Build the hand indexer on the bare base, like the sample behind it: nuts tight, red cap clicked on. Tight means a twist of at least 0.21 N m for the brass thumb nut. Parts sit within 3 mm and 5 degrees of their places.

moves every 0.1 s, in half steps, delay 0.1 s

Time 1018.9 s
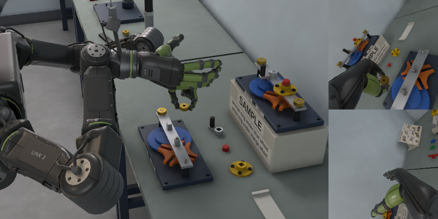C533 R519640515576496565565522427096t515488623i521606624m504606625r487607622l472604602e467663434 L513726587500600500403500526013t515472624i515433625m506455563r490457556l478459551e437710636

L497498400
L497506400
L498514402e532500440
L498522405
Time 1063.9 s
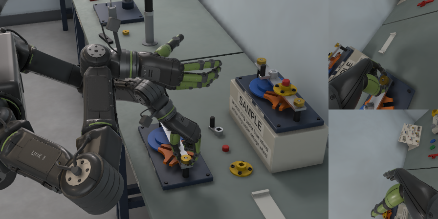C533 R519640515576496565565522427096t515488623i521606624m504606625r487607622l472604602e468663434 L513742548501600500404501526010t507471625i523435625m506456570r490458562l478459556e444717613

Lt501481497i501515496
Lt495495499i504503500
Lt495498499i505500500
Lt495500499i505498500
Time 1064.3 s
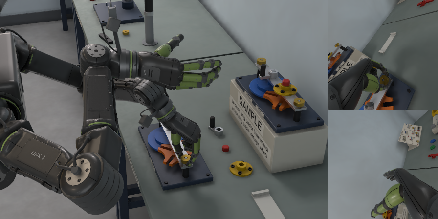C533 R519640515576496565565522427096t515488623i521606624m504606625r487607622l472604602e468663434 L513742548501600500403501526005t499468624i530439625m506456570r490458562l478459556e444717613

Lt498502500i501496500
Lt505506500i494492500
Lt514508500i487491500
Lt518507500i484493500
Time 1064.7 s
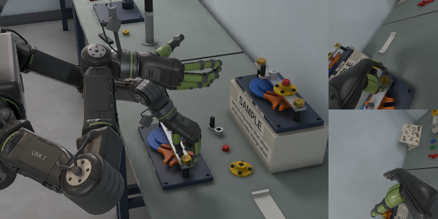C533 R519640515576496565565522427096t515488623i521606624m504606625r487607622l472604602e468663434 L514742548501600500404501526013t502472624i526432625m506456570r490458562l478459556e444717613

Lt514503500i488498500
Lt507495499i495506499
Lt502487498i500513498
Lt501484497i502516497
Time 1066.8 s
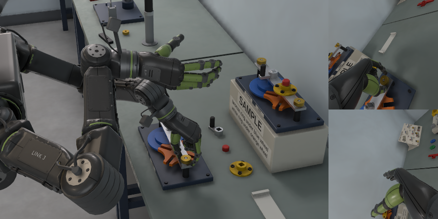C533 R519640515576496565565522427096t515488623i521606624m504606625r487607622l472604602e468663434 L514742548501600500404501526017t509475624i520429625m506456570r490458562l478459556e444717613

Lt504490498i498511498
Lt501485497i501515497
Lt498486497i502514497
Lt497486497
Lt497486497i503513497
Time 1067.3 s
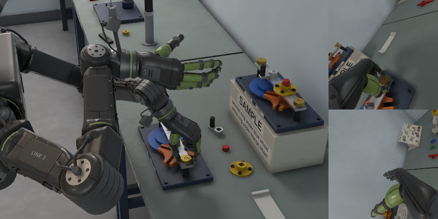C533 R519640515576496565565522427096t515488623i521606624m504606625r487607622l472604602e468663434 L513742548501600500404501526013t514472624i515433625m506456570r490458562l478459556e444717613

Lt496485496i504514496
Lt496484497i505514496
Lt496482497i505515496
Lt498481497i504515496
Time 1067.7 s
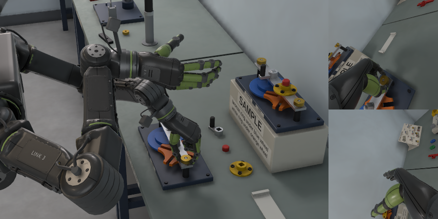C533 R519640515576496565565522427096t515488623i521606624m504606625r487607622l472604602e468663434 L513742548501600500404501526011t508472625i520435625m506456570r490458562l478459556e444717613

Lt499481497i502516496
Lt501481497i500515496
Lt496496500i504502500
Lt496499500i505499500
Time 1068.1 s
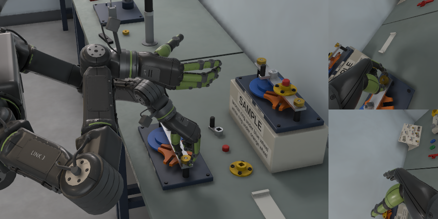C533 R519640515576496565565522427096t515488623i521606624m504606625r487607622l472604602e468663434 L513742548500600500404501526004t500467625i528440625m506456570r490458562l478459556e444717613

Lt496500499i505497500
Lt500502499i501495500
Lt507507500i493492500
Lt515509500i486491500
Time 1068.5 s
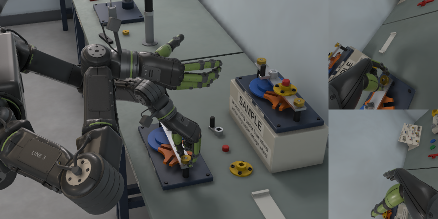C533 R519641515575496565565522427096t515488623i521606624m504606625r487607622l472604602e468663434 L514742548501600500403501526007t497468624i532436625m506456570r490458562l478459556e444717613

Lt517507500i484493500
Lt512501500i489499500
Lt506493499i496508499
Lt503486498i501515498
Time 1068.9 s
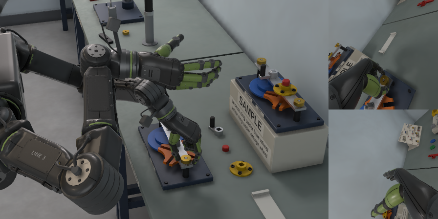C533 R519640515576496565565522427096t515488623i521606624m504606625r487607622l472604602e468663434 L513742548501600500404501526017t514475624i515429625m506456570r490458562l478459556e444717613

Lt502485497i502515497
Lt498486497i502514497
Lt497486496i503513496
Lt496485496i504514496
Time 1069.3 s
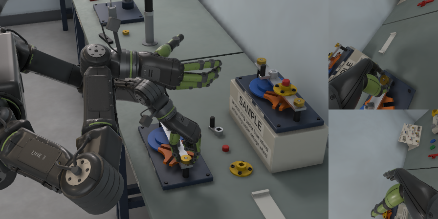C533 R519640515576496565565522427096t515488623i521606624m504606625r487607622l472604602e468663434 L513742548501600500404501526012t514472625i515433625m506456570r490458562l478459556e444717613

Lt496484497i505514496
Lt497483497i505515496
Lt498482497i504515496
Lt499481497i502515496
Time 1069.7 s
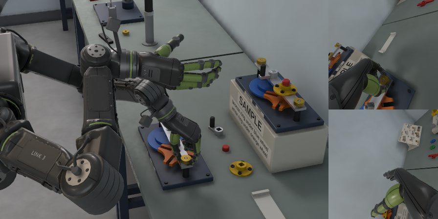C533 R519640515576496565565522427096t515488623i521606624m504606625r487607622l472604602e468663434 L513742548501600500403501526011t508471625i522435625m506456570r490458562l478459556e444717613

Li500515496
Lt503482498i498515496
Lt496498500i504500500
Lt495500500i505497500
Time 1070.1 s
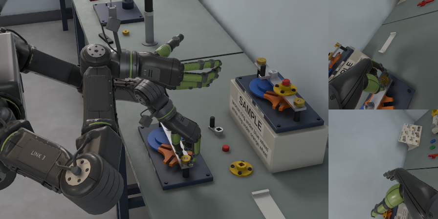C533 R519640515576496565565522427096t515488623i521606624m504606625r487607622l472604602e468663434 L513742548500600500403501526003t499467625i528441625m506456570r490458562l478459556e444717613

Lt497502500i503495500
Lt504505500i497492500
Lt513508500i489491500
Lt518508500i484493500
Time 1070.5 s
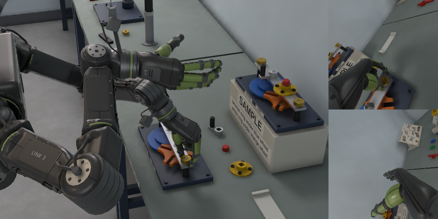C533 R519640515576496565565522427096t515488623i521606624m504606625r487607622l472604602e468663434 L514742548501600500404501526009t498469625i530434625m506456570r490458562l478459556e444717613

Lt516504500i487497500
Lt509497499i493505499
Lt503488497i499512498
Lt501485496i502516497
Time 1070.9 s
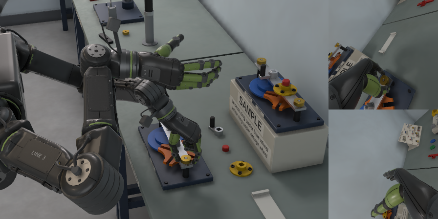C533 R519640515576496565565522427096t515488623i521606624m504606625r487607622l472604602e468663434 L513742548501600500404501526015t515474624i515431625m506456570r490458562l478459556e444717613

Lt497486497
hold
Lt496486497i503513497
Lt496485496i504514496
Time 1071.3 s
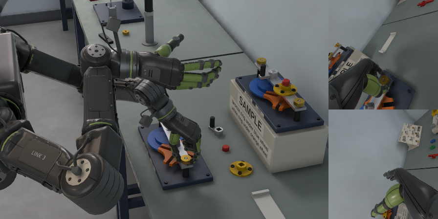C533 R519640515576496565565522427096t515488623i521606624m504606625r487607622l472604602e468663434 L513742548501600500404501526012t513472624i515433625m506456570r490458562l478459556e444717613

Lt496484497i505515496
Lt497482497i505515496
Lt498481497i504515496
Lt499481497i502516496
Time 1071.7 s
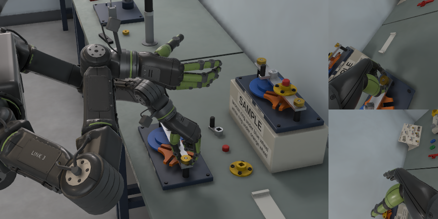C533 R519640515576496565565522427096t515488623i521606624m504606625r487607622l472604602e468663434 L513741548501600500403501526010t506471625i523436625m506456570r490458562l478459556e444717613

Lt501481497
Lt495495499i504502500
Lt494499499i505499500
Lt495500499i505498500
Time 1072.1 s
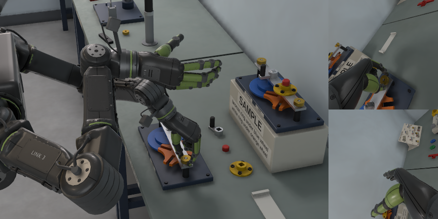C533 R519640515576496565565522427096t515488623i521606624m504606625r487607622l472604602e468663434 L513742548501600500403501526005t500468625i529439625m506456570r490458562l478459556e444717613

Lt500504500i499495500
Lt509507500i492492500
Lt516509501i485491500
Lt517506500i485494500
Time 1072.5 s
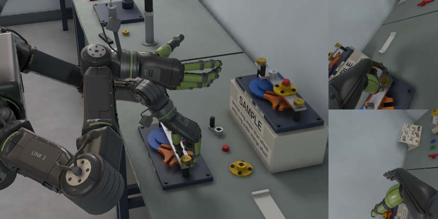C533 R519640515576496565565522427096t515488623i521606624m504606625r487607622l472604602e468663434 L514742548501600500404501526012t501471624i527433625m506456570r490458562l478459556e444717613

Lt511500499i490501499
Lt505491498i497509498
Lt502485497i501515497
Lt498485497i502515497
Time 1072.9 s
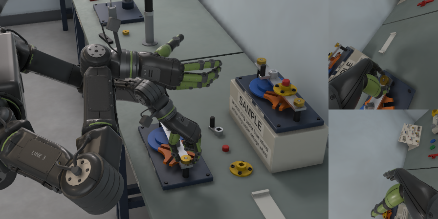C533 R519640515576496565565522427096t515488623i521606624m504606625r487607622l472604602e468663434 L513742548501600500404501526014t515473624i515432625m506456570r490458562l478459556e444717613

hold
Lt497486497i503514497
Lt496485497i504514497
Lt496484497i505514496
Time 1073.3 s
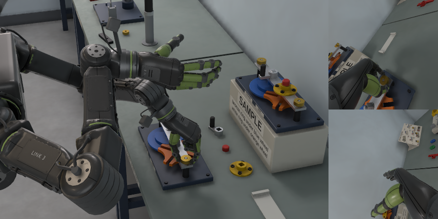C533 R519640515576496565565522427096t515488623i521606624m504606625r487607622l472604602e468663434 L513742548501600500404501526013t513473625i516433625m506456570r490458562l478459556e444717613

Lt496482497i505515496
Lt496481497i504515496
Lt498481497i503516496
Lt499481497
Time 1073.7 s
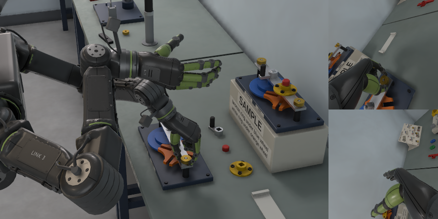C533 R518640515576496565565522427096t515488623i521606624m504606625r487607622l472604602e468663434 L513741548501600500403501526009t506470626i525437625m506456570r490458562l478459556e444717613

Lt493494499i504503500
Lt492496498i505500500
Lt491497498i505498500
Lt498501499i502496500
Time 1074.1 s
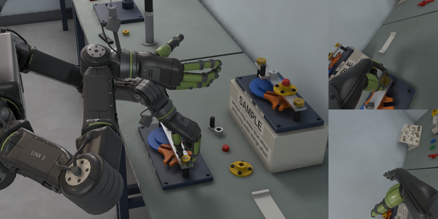C533 R519641515576496565565522427096t515488623i521606624m504606625r487607622l472604602e468663434 L514742549501600500403501526005t497467624i532439625m506456570r490458562l478459556e444717613

Lt506506500i495492500
Lt514509500i487491500
Lt517508500i483493500
Lt514503500i488498500
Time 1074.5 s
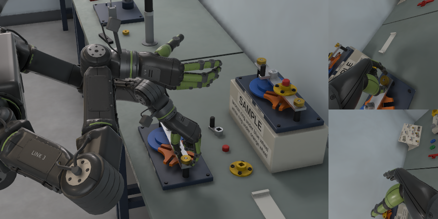C533 R519640515576496565565522427096t515488623i521606624m504606625r487607622l472604602e468663434 L513742548501600500404501526017t509475625i520429625m506456570r490458562l478459556e444717613

Lt507495499i495506499
Lt502487498i500513498
Lt501484497i502516497
Lt498486497
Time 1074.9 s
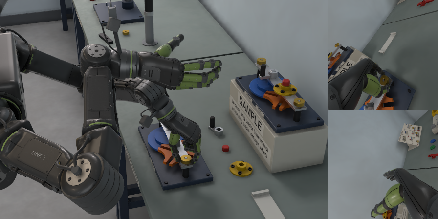C533 R519640515576496565565522427096t515488623i521606624m504606625r487607622l472604602e468663434 L513742548501600500404501526013t515472625i515433625m506456570r490458562l478459556e444717613

Lt497486497
Lt496485496i504514496
Lt496484496i505514496
Lt495483497i506515496
Lt495482497i505515496
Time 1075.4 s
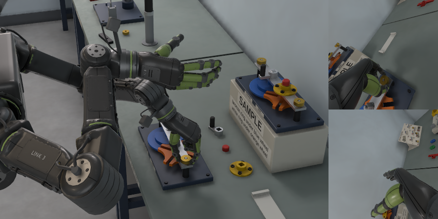C533 R519640515576496565565522427096t515488623i521606624m504606625r487607622l472604602e468663434 L513742548501600500403501526012t513472625i521434625m506456570r490458562l478459556e444717613

Lt495481497i503516496
Lt497480497i501515496
hold
Lt498487498i499508498
